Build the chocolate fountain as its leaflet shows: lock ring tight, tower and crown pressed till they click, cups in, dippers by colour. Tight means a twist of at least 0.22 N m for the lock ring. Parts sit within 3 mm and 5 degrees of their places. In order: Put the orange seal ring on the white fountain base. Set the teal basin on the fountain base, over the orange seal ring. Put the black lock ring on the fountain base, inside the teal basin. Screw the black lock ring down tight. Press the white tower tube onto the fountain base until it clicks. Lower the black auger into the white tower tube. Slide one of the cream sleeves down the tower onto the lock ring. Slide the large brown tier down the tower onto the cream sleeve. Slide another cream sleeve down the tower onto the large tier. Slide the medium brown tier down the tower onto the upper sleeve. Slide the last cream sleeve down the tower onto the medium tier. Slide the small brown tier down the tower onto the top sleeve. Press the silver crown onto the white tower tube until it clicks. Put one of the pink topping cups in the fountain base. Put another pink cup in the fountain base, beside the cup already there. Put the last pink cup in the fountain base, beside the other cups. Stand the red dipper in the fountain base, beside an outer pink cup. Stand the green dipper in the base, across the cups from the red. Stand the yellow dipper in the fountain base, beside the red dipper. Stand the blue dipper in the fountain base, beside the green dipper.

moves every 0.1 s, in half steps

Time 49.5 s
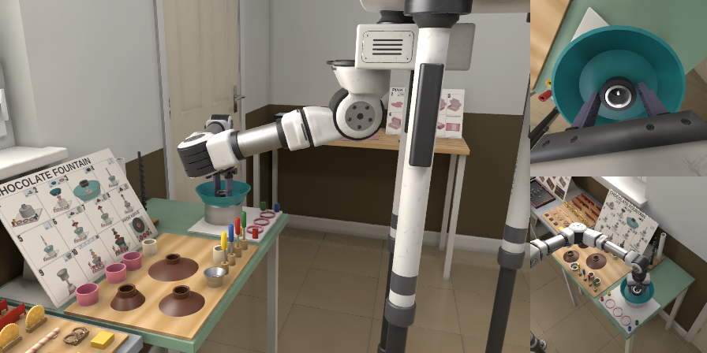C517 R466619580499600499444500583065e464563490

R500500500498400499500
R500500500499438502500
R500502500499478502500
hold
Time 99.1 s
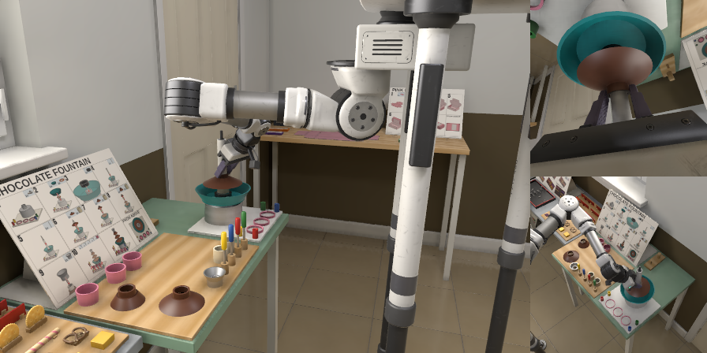C517 R466601580450577538438499421037e459529479

R500520500
R500512500
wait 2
R500502500500500500514
R500502500500500500512
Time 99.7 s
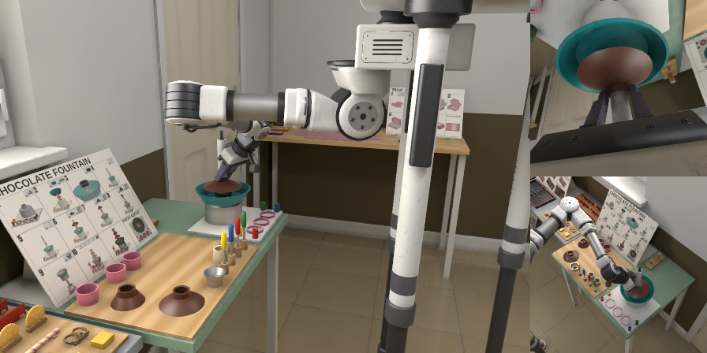C517 R466603581450577538438499421037e459531480

hold
hold
R500500500
hold
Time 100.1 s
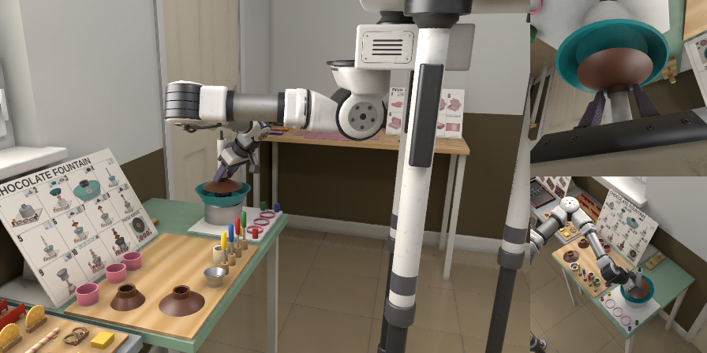C517 R466603580450577538438499421049e459531480

R501496498
R509486493
R517474487
R521466480500496500500e499488486
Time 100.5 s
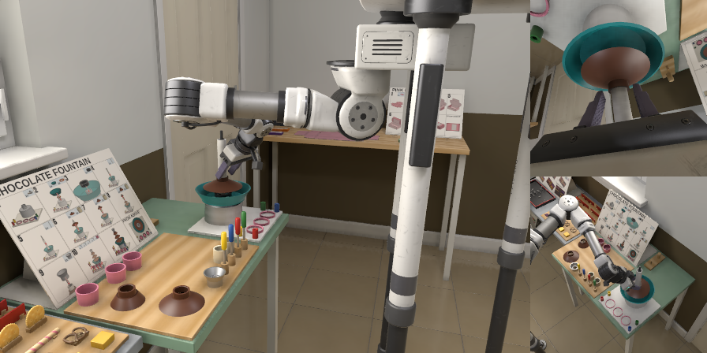C517 R468599578449577538439499421049e459529479

R523466477500490500500
R521478473500480500500
R518490471500468500505
R515500467500464500500
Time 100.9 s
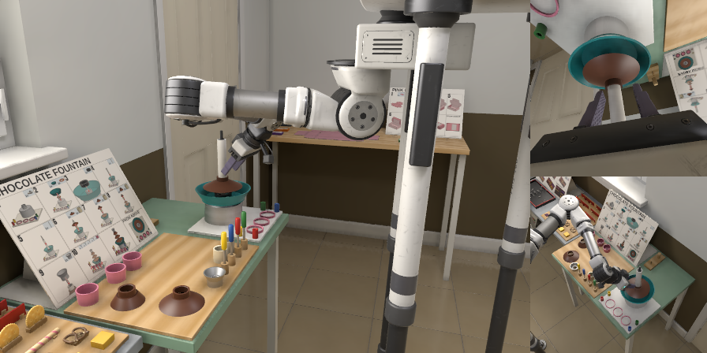C517 R472595572444577529454500411049e459528480

R514504464500464500500
R514508462500464500500
R515510460498462499500
R516510458498462499500e502508527
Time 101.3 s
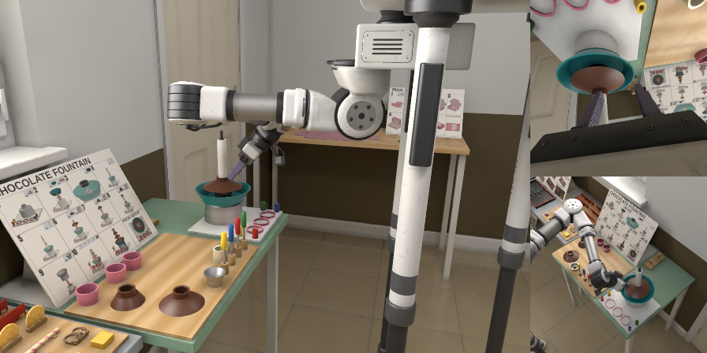C517 R476597564438578513480500402054e460532485

R516512458499464502500e503490530
R515512460499464502500e503478530
R512510461498462499500e506478529
R510512460498462499500e504478524
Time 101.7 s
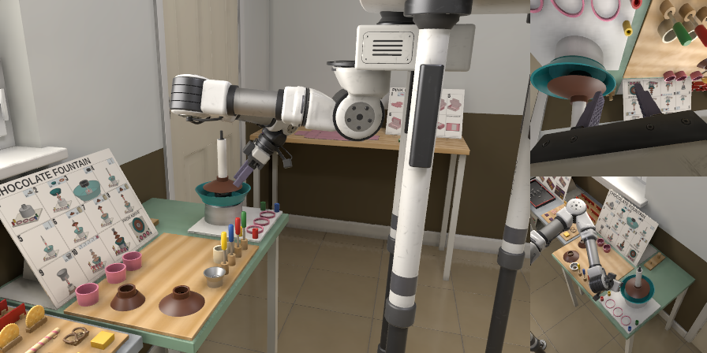C517 R479599555437577495508500400054e460528491

R508512460500464500500e505474519
R505512461500464500500e505476515
R502512462498462499500e504478512
R499510462498462499500e505476510
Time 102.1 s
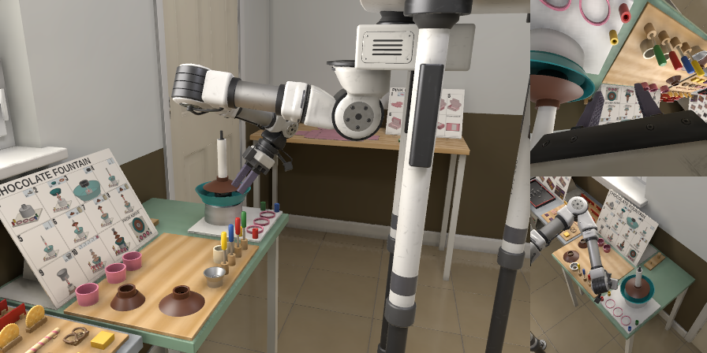C517 R480602547440577480532500405054e461523495

R497510463500464500500e503474502
R492512463500464500500e504474498
R491512464500464500500e504476498
R488510465500464500500e500488488
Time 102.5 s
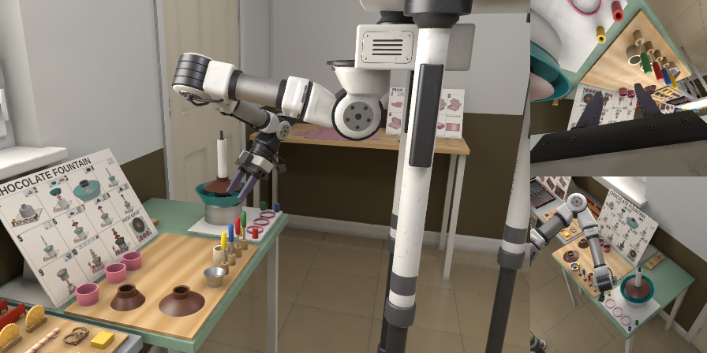C517 R478604538448577463559501419054e462518495

R486510466500464500500e499490486
R484510465498462499500e501480487
R482510468500462500500e500486484
R481512470500464500500
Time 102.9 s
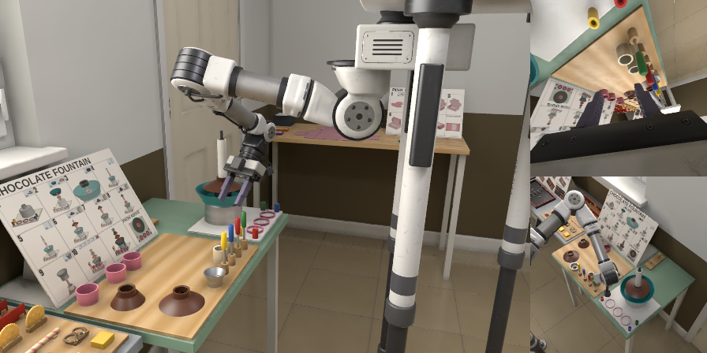C517 R474607531461577450579501439054e462515492

R479512469500464500500
R481512470500464500500
R483514471500464500500
R486516473500464500500
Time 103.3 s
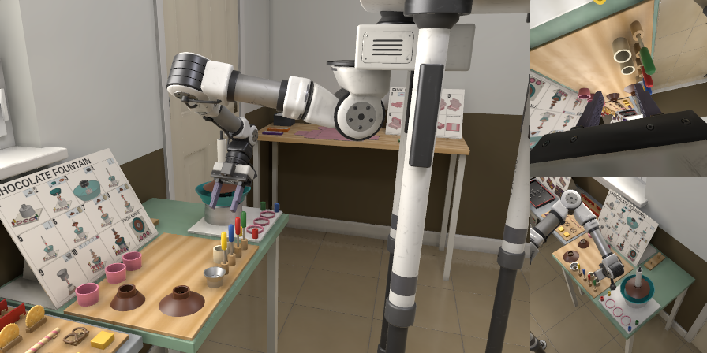C517 R470610524476577441593501463054e461518485

R488518474500464500500
R488520477500464500500
R490522478500464500500
R494524480500464500500
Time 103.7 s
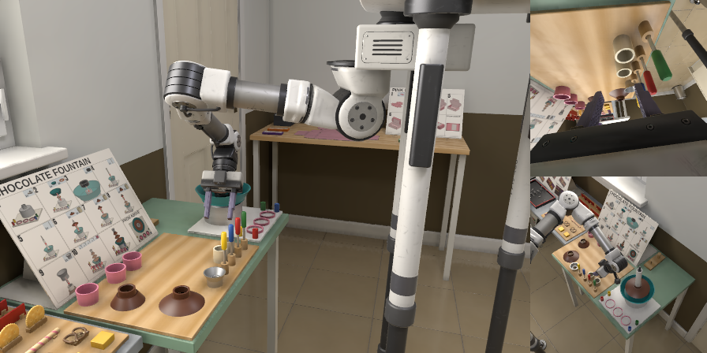C517 R468614519491577437599501487054e460522480

R495524481500464500500
R499528483500464500500
R499530483500464500500
R501530487501466498500
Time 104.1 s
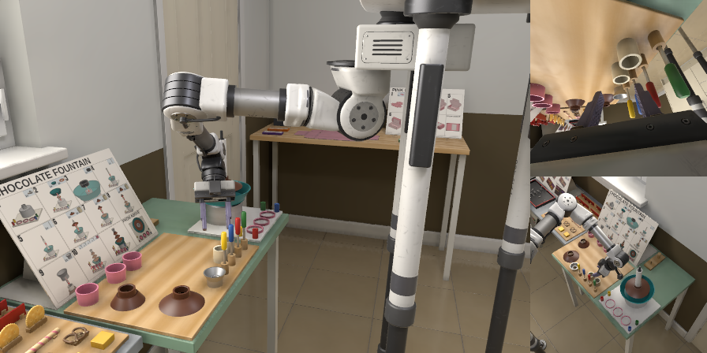C517 R468621515511577437598501518054e460527475

R503528490500470500500
R504522493500478500500
R505516496500486500500
R501508498502492501500
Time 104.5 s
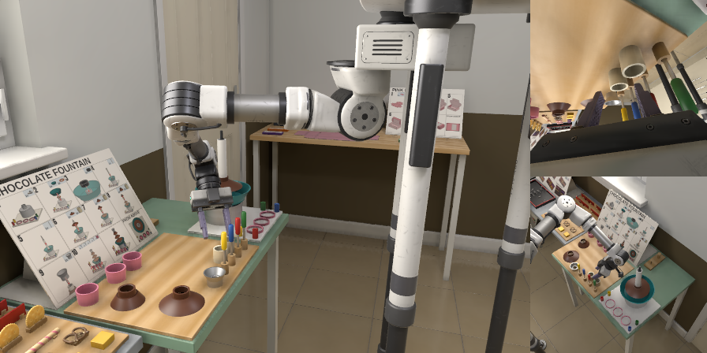C517 R469625514520577440595501532054e460532473

R500502500
R500500500500500500500
hold
R501502498
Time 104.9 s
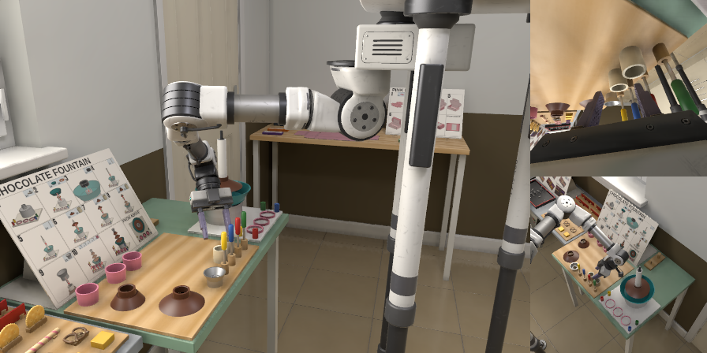C517 R469625514520578440594501533054e460532472

R503510490
R506522483
R508528479500502500500
R507530476
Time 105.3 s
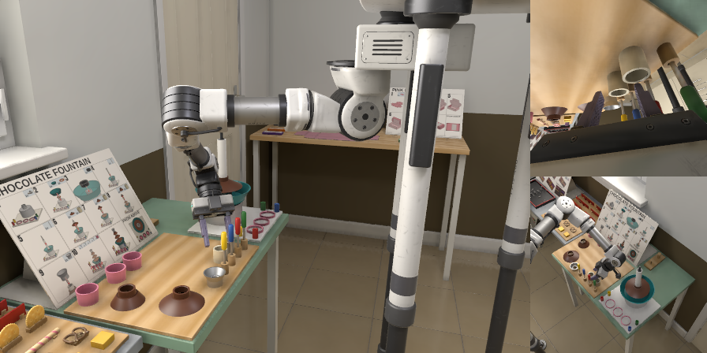C517 R470629510520578440595501532054e460534471

R505526480
R507520485
R503512490
hold
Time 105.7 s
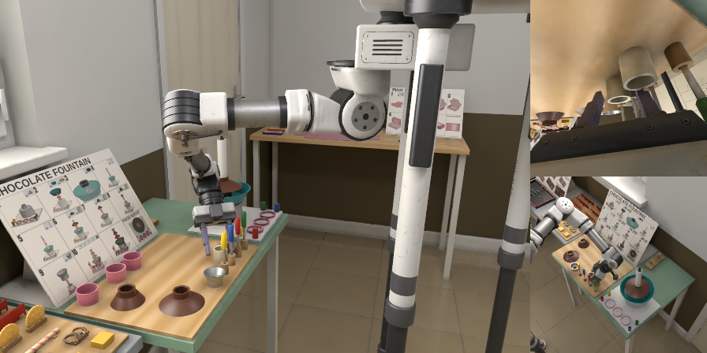C517 R471634507519578440595501532054e460536469

hold
R500500500500500500470
hold
hold
hold
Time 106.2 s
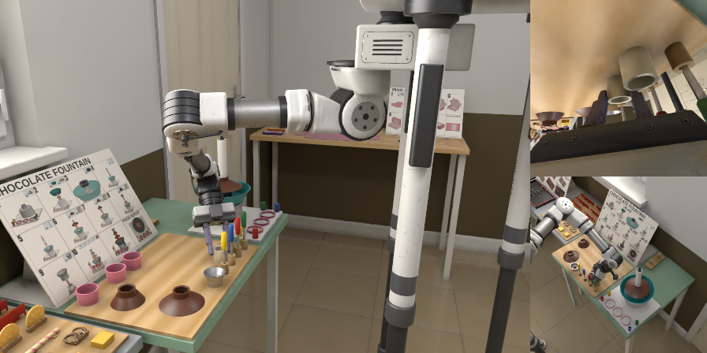C517 R471634507519578440595501532036e460536469

hold
hold
R500496500
R500480500
R500462500500498500500
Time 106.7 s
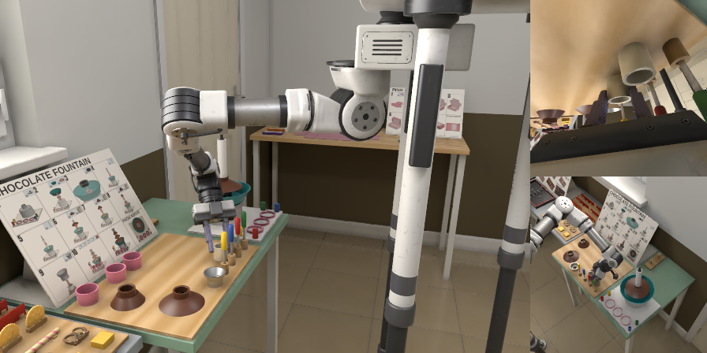C517 R471631507520578440595501532036e460534468

R502440501500494500500e503468479
R502426501500492500500
R500436500
R500454500498496499500
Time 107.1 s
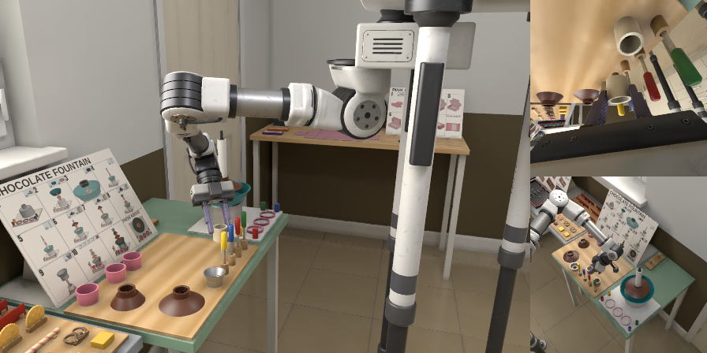C517 R471618507522578441593501536036e461526464

R500476500
hold
hold
R501484503
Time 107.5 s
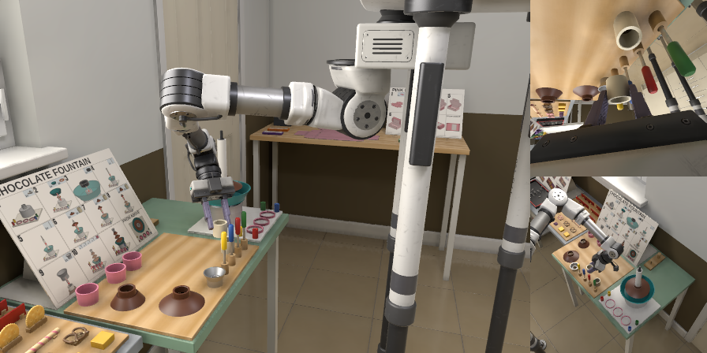C517 R471615507523577441593501537036e461525464

R500464507500496500500
R499440518500492500500
R498422534500492500500
R499416553500490500500
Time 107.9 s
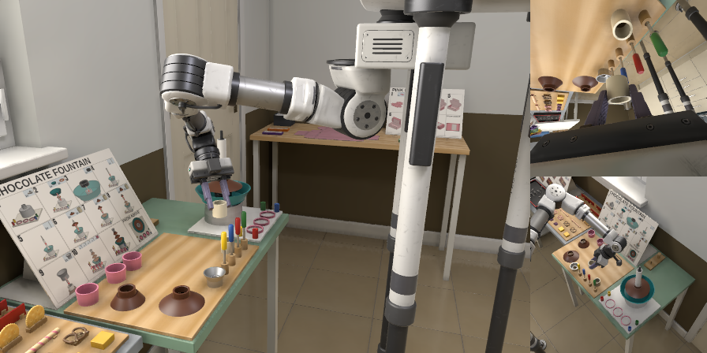C517 R471601513525578443591501542036e462518464

R496420568498490499500
R495428579498490499500
R496434584500490500500
R497436587500490500500
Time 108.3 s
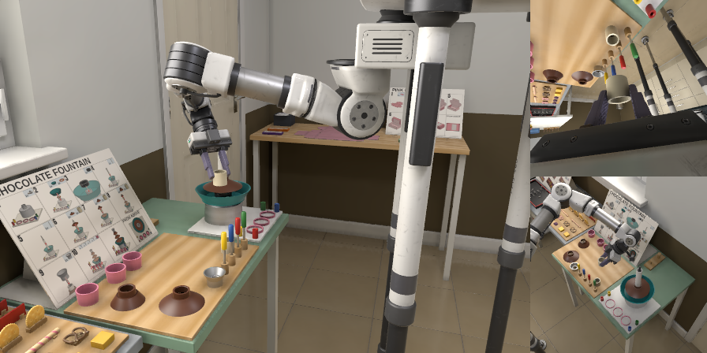C517 R470585530530578445587501549036e462512476

R496436588500490500500
R494438587500490500500
R494438587500490500500
R495438586500490500500
